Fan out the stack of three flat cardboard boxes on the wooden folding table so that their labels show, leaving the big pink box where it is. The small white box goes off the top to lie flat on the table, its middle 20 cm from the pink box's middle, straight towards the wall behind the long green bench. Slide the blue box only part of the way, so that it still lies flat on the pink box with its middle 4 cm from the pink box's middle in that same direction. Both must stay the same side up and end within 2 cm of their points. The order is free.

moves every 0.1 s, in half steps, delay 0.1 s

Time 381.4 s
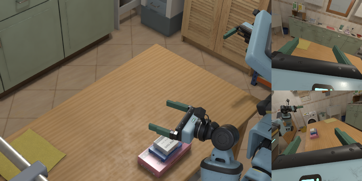C542 R614743597423507437437499577110e708797625 L526724472414510551551500586110e573784404

hold
R500496500 L500496500
R500488500e503486502 L501488498e497492505
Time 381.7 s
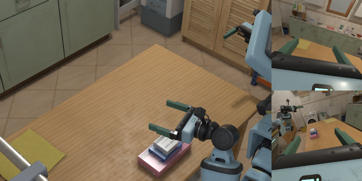C542 R614743597423507437437499577110e708797625 L526724472414510551551500586110e573784404

R501476498e506472501 L501478498e495484509
R501466498e507460500 L501466498e495474509
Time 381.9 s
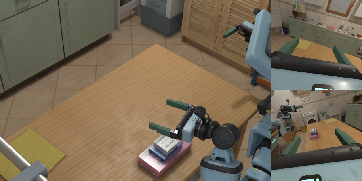C542 R614741597423507437437499577110e708796625 L526722472414510551551500586110e573783404

R500458500e507454500 L500458500e496464507
R502450501502500501500e504446500 L500450500502500501500e495454504
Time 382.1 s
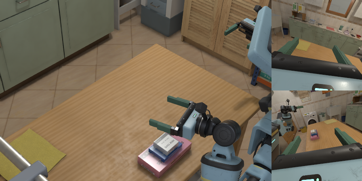C542 R614738596423507437436499577110e709792625 L526719472414510551551500586110e572780405

R500442500e502442504 L501442498e492446502
R501448498e502448501 L501446498e493450503
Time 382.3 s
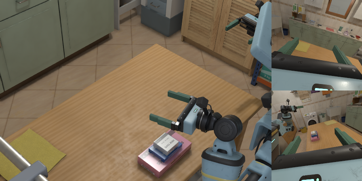C542 R614731597423507437436498577110e709786626 L526712472414509551551500586110e571775406

R501452498e503452499 L501452498e496454502
R500458500e504456498 L500460500e499460502
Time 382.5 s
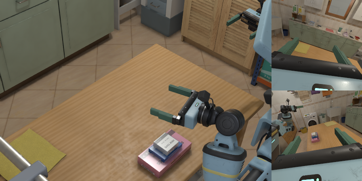C542 R614726596423507437436498577110e709779626 L526707472414509551551500586110e570769406

R500456500e504454498 L503458499e500460500
R500458500e506456494 L501460498e502462501
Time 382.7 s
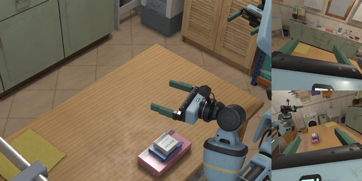C542 R614720596423507437436498577110e709774626 L526702472414509551551500586110e570765406

R502454501e506450494 L501454498e502458501
R501454498502500501500e508450495 L500452500502500501500e502456501
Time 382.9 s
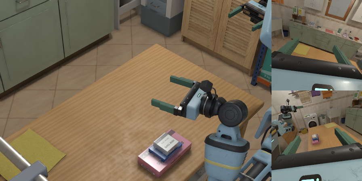C542 R615715596423507437436498577110e710769625 L527697472414509551551499586110e570760406

R501458498e509452493 L501456498e502460501
R500460500e507454492 L503460499e503462502
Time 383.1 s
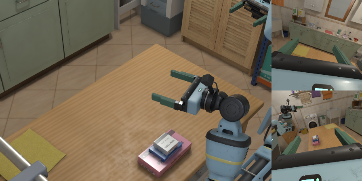C542 R615710596423507437436497577110e710763625 L527691472414508551551499586110e570755406

R500456500e508452491 L503458499e504460500
R501456498e509448489 L501456498e504458500
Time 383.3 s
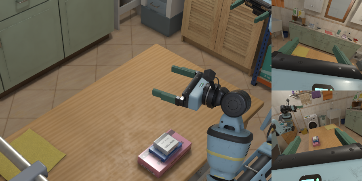C542 R615705596423507437437497577110e711758624 L527687471414508551551499586110e571751406

R501456498e510448487 L501458498e507458500
R500458500e508448486 L500458500e508458498
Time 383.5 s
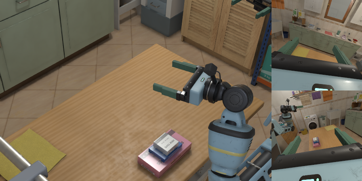C542 R615702596423507437437497577110e712753623 L527683471414508551551499586110e571746407

R500460500e509448485 L500460500e508460498
R499464502e510450483 L497464501e510462499
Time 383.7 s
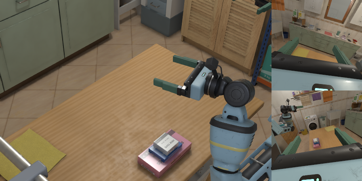C542 R615696596423507437436497577110e713747621 L527677471414508551551499586110e572742406

R498474503498500499500e512454479 L496472502e512468500
R495488504e511466478 L495486504498500499500e513478501
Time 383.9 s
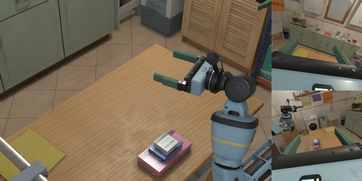C542 R615692596423506437436497577110e714741620 L527674471414508551551499586110e573737406

R495500504498500499500e507482485 L494498506497500498500e508490502
R496508502 L495506504
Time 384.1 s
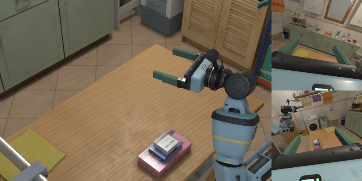C542 R615691596423506437436498577110e715737617 L526672472414508551551499586110e575735406

L499504502
R502494501500500500500
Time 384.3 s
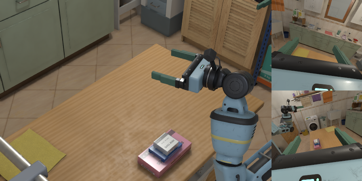C542 R614693597423506436436499577110e715737616 L525674473414510551551500586110e575735407

hold
hold
